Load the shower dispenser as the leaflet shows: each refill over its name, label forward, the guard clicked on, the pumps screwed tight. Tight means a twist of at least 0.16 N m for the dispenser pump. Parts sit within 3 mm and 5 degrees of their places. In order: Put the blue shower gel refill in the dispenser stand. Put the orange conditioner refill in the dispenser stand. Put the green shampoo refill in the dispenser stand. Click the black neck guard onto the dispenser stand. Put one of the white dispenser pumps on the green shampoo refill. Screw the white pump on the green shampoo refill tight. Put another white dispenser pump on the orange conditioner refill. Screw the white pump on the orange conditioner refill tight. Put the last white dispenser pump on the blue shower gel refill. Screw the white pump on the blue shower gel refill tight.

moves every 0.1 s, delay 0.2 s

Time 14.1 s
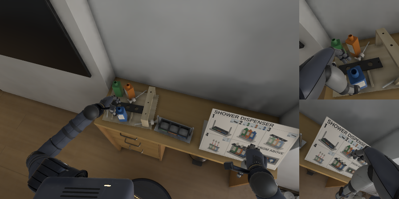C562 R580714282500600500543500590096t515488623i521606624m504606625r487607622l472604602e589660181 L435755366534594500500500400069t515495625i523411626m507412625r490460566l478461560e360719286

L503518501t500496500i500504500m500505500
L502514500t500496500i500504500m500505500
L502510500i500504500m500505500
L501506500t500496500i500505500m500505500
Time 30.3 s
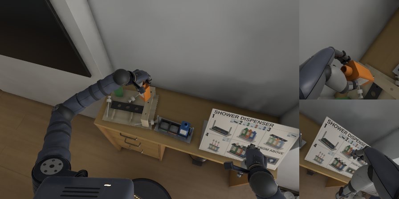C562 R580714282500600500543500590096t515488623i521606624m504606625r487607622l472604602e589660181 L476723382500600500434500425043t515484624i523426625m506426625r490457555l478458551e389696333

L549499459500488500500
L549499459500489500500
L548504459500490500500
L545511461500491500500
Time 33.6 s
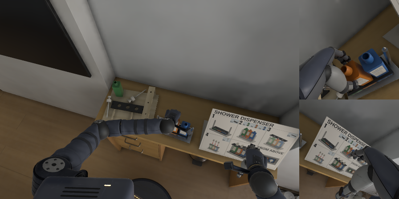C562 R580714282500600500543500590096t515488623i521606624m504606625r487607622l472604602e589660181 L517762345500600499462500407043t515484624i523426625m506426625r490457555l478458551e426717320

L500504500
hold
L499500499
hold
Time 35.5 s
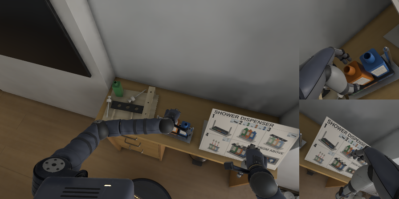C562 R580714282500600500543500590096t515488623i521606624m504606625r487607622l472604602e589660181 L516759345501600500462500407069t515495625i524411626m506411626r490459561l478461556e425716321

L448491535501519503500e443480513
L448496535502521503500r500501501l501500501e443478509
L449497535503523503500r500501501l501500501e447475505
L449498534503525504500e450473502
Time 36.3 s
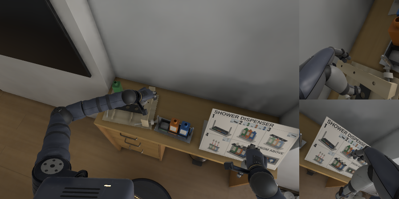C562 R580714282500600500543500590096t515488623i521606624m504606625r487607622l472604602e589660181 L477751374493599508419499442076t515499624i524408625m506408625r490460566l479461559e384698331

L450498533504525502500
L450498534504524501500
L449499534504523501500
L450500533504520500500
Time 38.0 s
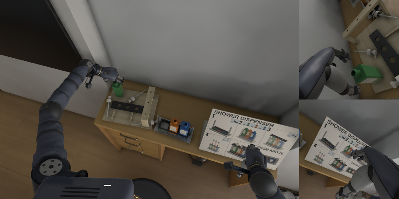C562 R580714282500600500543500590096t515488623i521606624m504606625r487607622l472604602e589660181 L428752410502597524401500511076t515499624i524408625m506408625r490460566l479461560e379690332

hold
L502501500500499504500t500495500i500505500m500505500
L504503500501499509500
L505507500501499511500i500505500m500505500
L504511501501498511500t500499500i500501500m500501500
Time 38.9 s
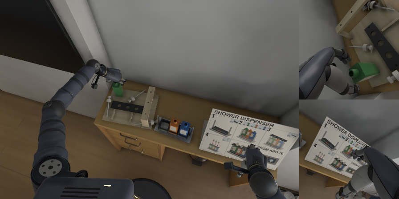C562 R580714282500600500543500590096t515488623i521606624m504606625r487607622l472604602e589660181 L430757411486596526402483508065t515493624i524413625m506413625r490460566l478461560e382689334

L499513501t500501500i500499500m500499500
L499508501i500499500m500499500
L500504500
hold
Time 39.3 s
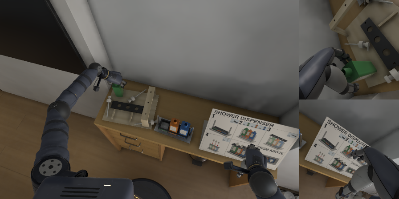C562 R580714282500600500543500590096t515488623i521606624m504606625r487607622l472604602e589660181 L429765412484595526402482508061t515491625i524415625m507415625r490460566l479461559e386692334

hold
L499500500
Lt500496500i500504500m500504500
L500500500499499500500t500495500i500505500m500505500
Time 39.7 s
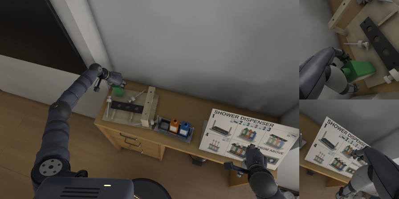C562 R580714282500600500543500590096t515488623i521606624m504606625r487607622l472604602e589660181 L429766412484595526402482508062t515492625i524415625m506415625r490460566l479461559e387693334

L501500500i500505500m500505500
L501500500500499501500t500496500i500505500m500505500
Lt500496500i500505500m500505500
Lt500496500i500505500m500505500
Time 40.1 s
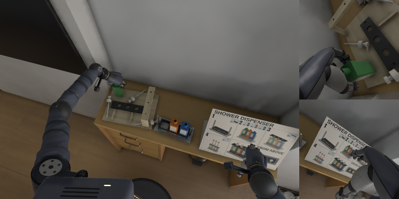C562 R580714282500600500543500590096t515488623i521606624m504606625r487607622l472604602e589660181 L429766412484595525402482508052t515487625i524420625m506420626r490460566l479461559e387693334

Lt500496500i500502500m500502500
Lt500495499i500503499m500503499r500500499
Lt501488498i499506499m500506498r500500497l500500498
Lt501483497i499509499m500509498
L500499500r500500497l501500497
Lt501482497i499510499m500510498r500500497
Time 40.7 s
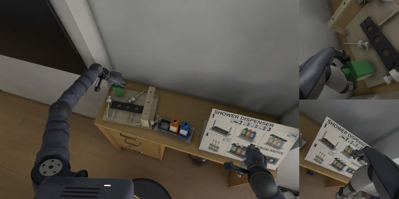C562 R580714282500600500543500590096t515488623i521606624m504606625r487607622l472604602e589660181 L429766412483595526402481507046t515484624i524423625m506423626r490460566l479461559e387693334

Lr500500497l501499497
Lr500500497
hold
Lr500499497l500500498
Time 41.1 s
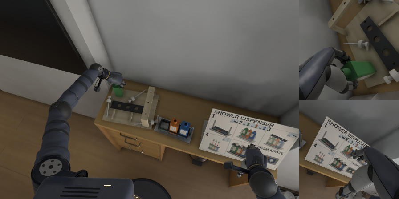C562 R580714282500600500543500590096t515488623i521606624m504606625r487607622l472604602e589660181 L429766412483595525402481507044t516484624i524424626m507424625r490460561l479461555e387693334

hold
hold
Lt500482497r500499498l500499499
hold
hold
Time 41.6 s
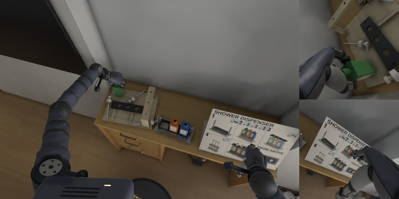C562 R580714282500600500543500590096t515488623i521606624m504606625r487607622l472604602e589660181 L429766412483595525402481507044t516484624i524424626m507424625r490459558l479460552e387693334

L500492499r499499499l500499499e495493501
L500482499500501500500
L500465500
L500451500
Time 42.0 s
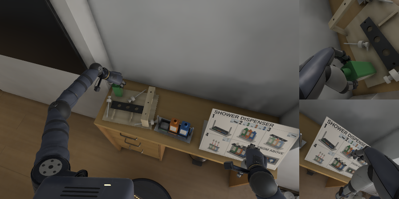C562 R580714282500600500543500590096t515488623i521606624m504606625r487607622l472604602e589660181 L429764412483595526402481507044t515484624i524424626m507424626r490458556l478459551e387692334

L500440500
L500435499
L501433499e488471503
L502434498
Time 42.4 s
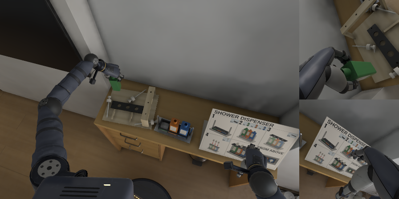C562 R580714282500600500543500590096t515488623i521606624m504606625r487607622l472604602e589659181 L429746412484595526402481508044t515484624i524424626m507424626r490458556l478458551e380684335

L511440492499498500500
L522448483500495500500
L536466473500489500500
R500500499 L547485465500481500500
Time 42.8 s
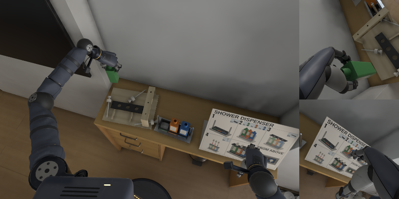C562 R580714282500600500543500590096t515488623i521606624m504606625r487607622l472604602e589660181 L432717409483595525402481506044t515484624i524424626m507424626r490458556l478458551e376673336

L553497461499475500500
L554499460499472499500e511499506
L554499461500469499500e520499510
L553499461500467499500e531499514
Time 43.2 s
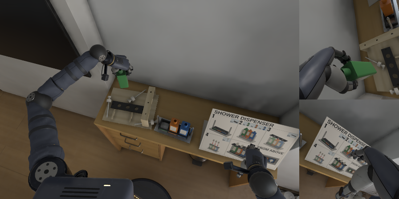C562 R580714282500600500543500590096t515488623i521606624m504606625r487607622l472604602e589660181 L448711396477595521404480483044t515484624i524424626m507424626r490458556l478458551e375672336

L553499461500466499500
L553499461500466500500
L553498461500468500500
L552499461500470500500t502482497m499509497r500499500
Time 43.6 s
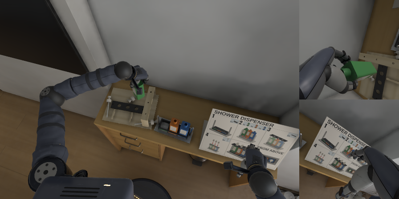C562 R580714282500600500543500590096t515488623i521606624m504606625r487607622l472604602e589660181 L470711378471595508422481441044t515484624i524424626m507424626r490458556l478458551e388671341

L551501462500473500500
L550506463500477500500e563495500
L540523469500486500500e547497497
L528541478500493500500e529512494
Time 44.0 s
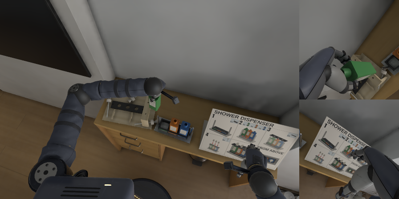C562 R580714282500600500543500590096t515488623i521606624m504606625r487607622l472604602e589660181 L494711358470595494458481411044t516484624i524424626m506424625r490457556l478458551e414673344

L513556488e514528492
L503562496e504531492
L499563500e499529492
L499558501
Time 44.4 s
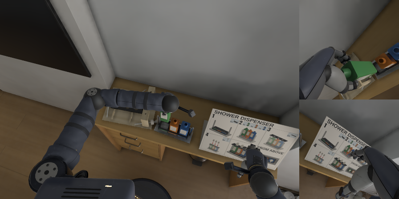C562 R580714282500600500543500590096t515488623i521606624m504606625r487607622l472604602e589660181 L504730350470595491468481407044t516484624i524424626m506425625r490457556l478458551e429678341

L500544500
L500530499e499519492
L499514499
hold
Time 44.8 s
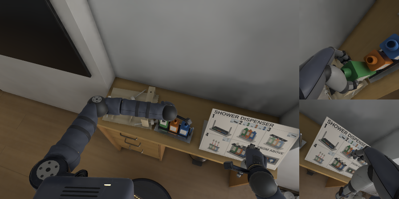C562 R580714282500600500543500590096t515488623i521606624m504606625r487607622l472604602e589660181 L504752350471595491467481407044t516484624i524424626m506425625r490457556l478458551e430689337

L499499501
hold
hold
L502498501500501499500t500482497i500509498
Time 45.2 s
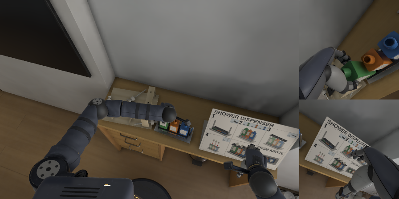C562 R580714282500600500543500590096t515488623i521606624m504606625r487607622l472604602e589659181 L504755350471595491467481407044t516484624i524424626m506425625r490457556l478458551e429692336

L502499502500502499500
L501501502
L500503500
L500504499
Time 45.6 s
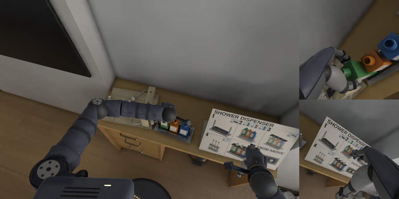C562 R580714282500600500543500590096t515488623i521606624m504606625r487607622l472604602e589659181 L505755351472595491466481408044t515484624i524424625m506424625r490457556l478458551e429692336

L500504500
L500504500
L500504499
L500505499
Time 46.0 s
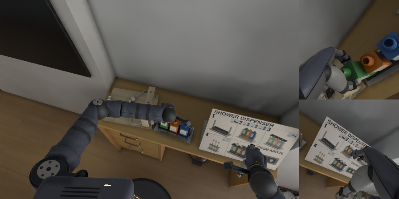C562 R580714282500600500543500590096t515488623i521606624m504606625r487607622l472604602e589659181 L505757351472595491466481408044t515484624i524424625m506424625r490457556l478458551e429693336

L500505500
L500504500
L500503500
L500504500
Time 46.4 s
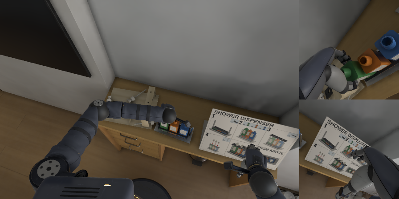C562 R580714282500600500543500590096t515488623i521606624m504606625r487607622l472604602e589659181 L505759350472595491466481408044t515484624i524424625m506424625r490457556l478458551e430694335

L500504500
L500504500
L500504500
L500504500
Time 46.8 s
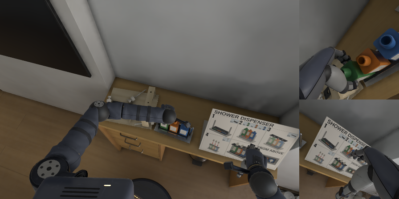C562 R580714282500600500543500590096t515488623i521606624m504606625r487607622l472604602e589659181 L505761351472595491466481408044t515484624i524425625m506424625r490457556l478458551e430695334

L500504500
L500504500
L500504500
L500502500
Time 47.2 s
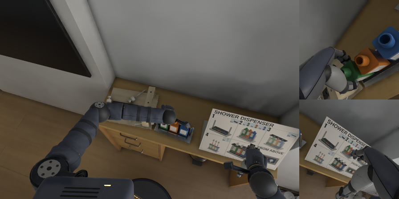C562 R580714282500600500543500590096t515488623i521606624m504606625r487607622l472604602e589659181 L505764351471595491466481408044t515484624i524425625m506424625r490457556l478458551e430696334

hold
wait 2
L500499500
hold
hold
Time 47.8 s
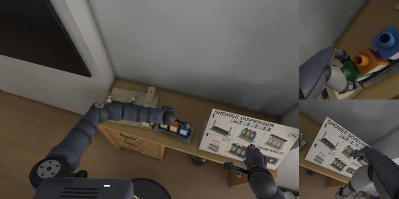C562 R580714282500600500543500590096t515488623i521606624m504606625r487607622l472604602e589659181 L505764350472595491466481408044t515484624i524425625m506425625r490457556l478458551e430697334

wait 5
L500499500
hold
hold
hold
L500500500t501485498i499507499m500506499
L500502500500499500500t500494500i500503500m500503500
Lt500501500i500499500m500499500
Lt500502500i500498500m500498500
Lt501502500i500496500m500497500
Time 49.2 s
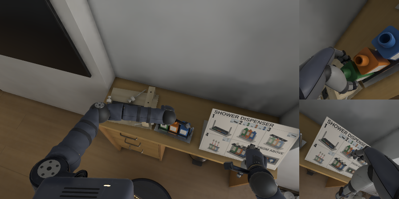C562 R580714282500600500543500590096t515488623i521606624m504606625r487607622l472604602e589659181 L505764351472595491467481408046t514485625i524425625m506424625r490457556l478458551e430697334

Lt501503500i500496500m500496500
Lt501504500i500495500m500495500r500501504l500501501
Lt500502500l501502505
L499496500t500500499r500503504l500501504
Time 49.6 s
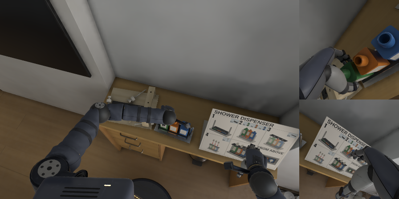C562 R580714282500600500543500590096t515488623i521606624m504606625r487607622l472604602e589659181 L505765351472595491466481408053t515488625i524420625m506420625r490457556l478458551e430697333

L497485503t500499500r500501505l500501503
L490474509501498499500r500501505l500500502
L475472522501492498500r500500504
L461477532501485496500l501500502
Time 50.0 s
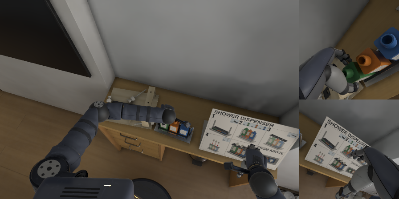C562 R580714282500600500543500590096t515488623i521606624m504606625r487607622l472604602e589659181 L504762351472596491466481408056t515489624i524418625m506418625r490460562l478460555e429696334

L452486539503478494500r500500501e461492507
L450496541504473493500l500500502e463495503
L450499542505471493500l500500502e467499499
L450500541506470494500e472500498
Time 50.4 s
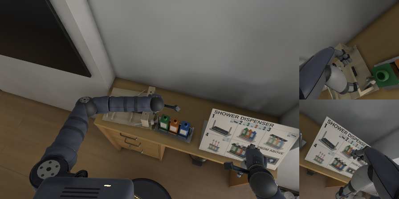C562 R580714282500600500543500590096t515488623i521606624m504606625r487607622l472604602e589659181 L488753366482598488490486401056t515489625i524418625m506418625r490460566l479460558e416692338

L450500540507469495500e477500498
L451504539508470496500e482502497
L454514537508472497500e490506496
L461527532507476498500e498510495
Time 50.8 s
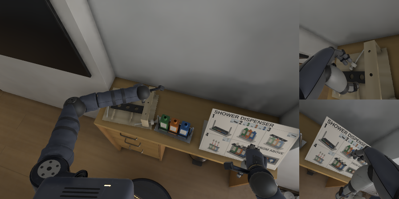C562 R580714282500600500543500590096t515488623i521606624m504606625r487607622l472604602e589659181 L468753384496600492533494406056t515489625i524418625m506418625r490460566l478460559e403691338

L473541522505483499500e507516493
L487547511503490499500e514519493
L496540503502496500500
L500526500
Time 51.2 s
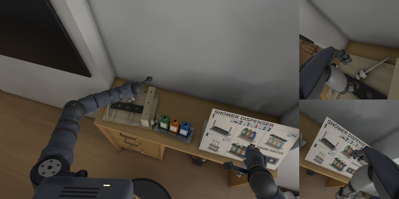C562 R580714282500600500543500590096t515488623i521606624m504606625r487607622l472604602e589659181 L454766397500600499560499420056t515489625i524418625m506418625r490460566l478460559e402695336

L501512499
hold
L500500500
hold
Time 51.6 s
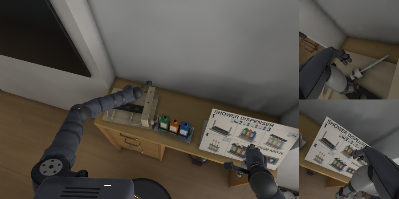C562 R580714282500600500543500590096t515488623i521606624m504606625r487607622l472604602e589659181 L453776397500600501562500422056t515489625i524418625m506418625r490460566l478460559e406701334

hold
L500501501
L499503503499500500500
L498507504
L498511504
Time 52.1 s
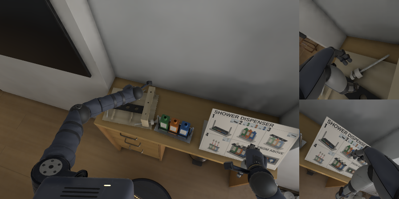C562 R580714282500600500543500590096t515488623i521606624m504606625r487607622l472604602e589659181 L453776398500600501562501421056t515489625i524418625m506418625r490460566l478460559e406701334

L498516502
L499519501
L500520500
L499518500
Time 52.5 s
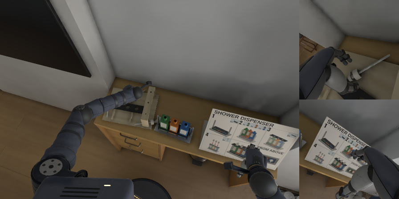C562 R580714282500600500543500590096t515488623i521606624m504606625r487607622l472604602e589659181 L453780399500600500562500421056t515489625i524418625m506418625r490460566l478460559e408702333

L500513500
L500508500
L500504500
hold
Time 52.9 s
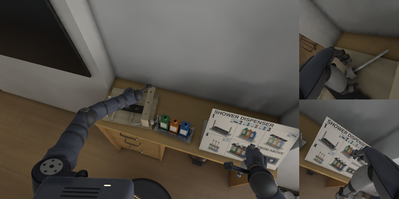C562 R580714282500600500543500590096t515488623i521606624m504606625r487607622l472604602e589659181 L453788399500600500562500421056t515489625i524418625m506418625r490460566l478460559e412705331

hold
hold
L499501499t500495500i500505500m500505500
L499502499500500501500
L500502500t500495500i500505500m500505500
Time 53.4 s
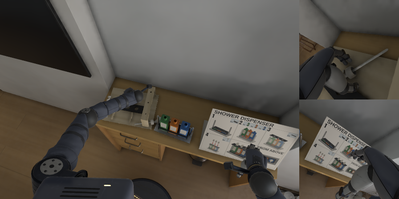C562 R580714282500600500543500590096t515488623i521606624m504606625r487607622l472604602e589659181 L453789399500600500562500421056t515489625i524418625m506418625r490460566l478460559e413706331

Lt500496500i500505500m500505500
Lt500496500i500505500m500505500
Lt500496500i500505500m500505500
Lt500496500i500505500m500505500
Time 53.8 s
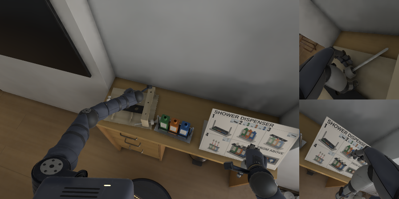C562 R580714282500600500543500590096t515488623i521606624m504606625r487607622l472604602e589659181 L452790399499600500562500421043t515483625i524425625m506425625r490460566l478460559e414706330

Lt500496500i500505500m500505500
Lt500495500i500505500m500505500
Lt500495500i500505500m500505500
Lt500495500i500505500m500505500
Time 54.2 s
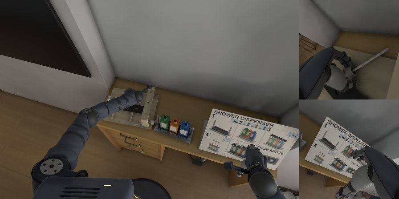C562 R580714282500600500543500590096t515488623i521606624m504606625r487607622l472604602e589659181 L453790399499600500562500421032t515478625i524431625m506431625r490460566l478460559e414706330

Lt500498500i500501500m500501500
Lt500493498i499502499m500503498l501500499
Lt500487496i499505498m500505497r500500497l501500498
Lt501484496i499507498m500507497l501500497
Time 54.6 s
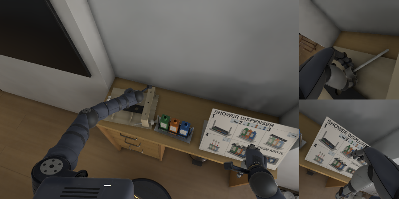C562 R580714282500600500543500590096t515488623i521606624m504606625r487607622l472604602e589659181 L453789399499600500562500421028t515476625i524434626m506434626r490460566l478460559e414706331

Lr500500497
L499495500r500500497l500500498
L499488500i499507498r500500497l500500498
L491482506r500500497l500500498
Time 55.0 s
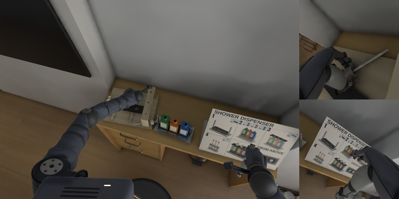C562 R580714282500600500543500590096t515488623i521606624m504606625r487607622l472604602e589659181 L453789399499600500562500421025t515474624i524434625m506434625r490460563l479460556e414706330

L479481516e482487506
L471490522r500499497l500499498e487489505
L473507520500500499500e498497501
L481518514
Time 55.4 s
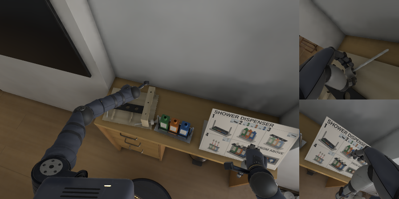C562 R580714282500600500543500590096t515488623i521606624m504606625r487607622l472604602e589659181 L447782404499600500562501421025t515474624i524434625m507434625r490460559l479460554e409703333

L491518507r500499499l500499498
L498512502
hold
Lr499499499
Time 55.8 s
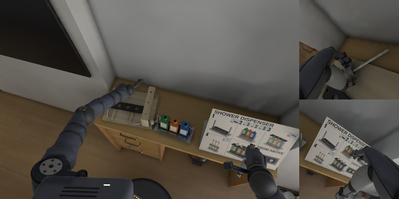C562 R580714282500600500543500590096t515488623i521606624m504606625r487607622l472604602e589659181 L440789409500600500562500421025t515474624i524434625m507434625r490459557l478459552e411703332

hold
hold
hold
L500501500t501489498i499505499m500505499r500499500
